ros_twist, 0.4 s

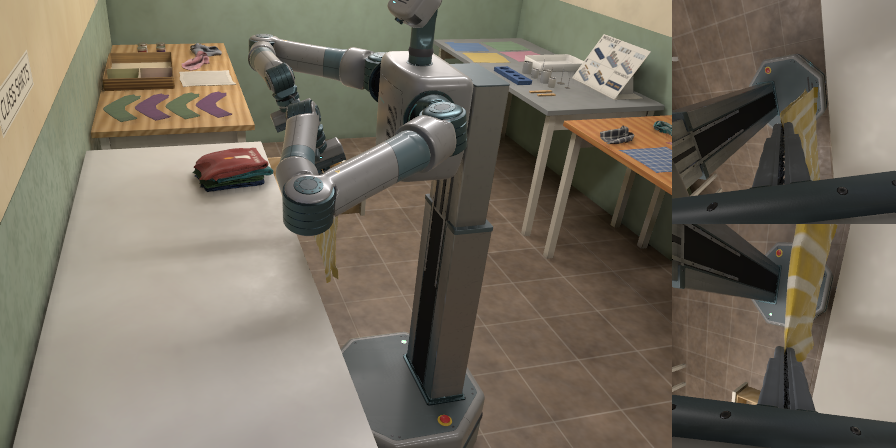R 304 -185 1057, -35 4 -94, 94 1 -35, 3. L 302 115 1054, -34 -4 -94, 94 0 -34, 3. Base. Camera 679 1534 1805, -23 -84 -49, -97 24 4

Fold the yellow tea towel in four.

right_twist: {linear: {x: 0.000, y: 0.000, z: 0.000}, angular: {x: 0.00, y: 0.00, z: 0.00}}
right_gripper: {position: 0.000}
left_twist: {linear: {x: 0.000, y: 0.000, z: 0.000}, angular: {x: 0.00, y: 0.00, z: 0.00}}
left_gripper: {position: 0.006}
cmd_vel: {linear: {x: 0.000, y: 0.000}, angular: {z: 0.000}}
